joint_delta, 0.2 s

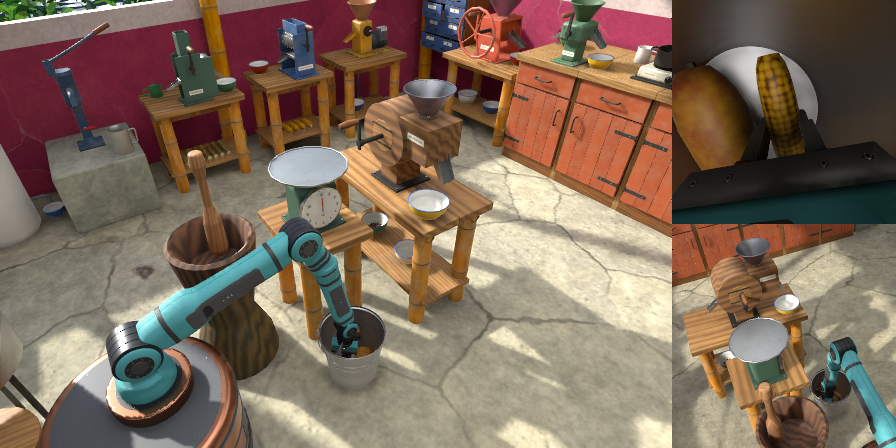R joints 32 69 98 1 17 -53, 666 -380 54, -8 5 -100, -35 94 8, 37. Camera -388 -944 1705, 70 38 -60, 44 -89 -4

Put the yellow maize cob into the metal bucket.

R500523484497489503496
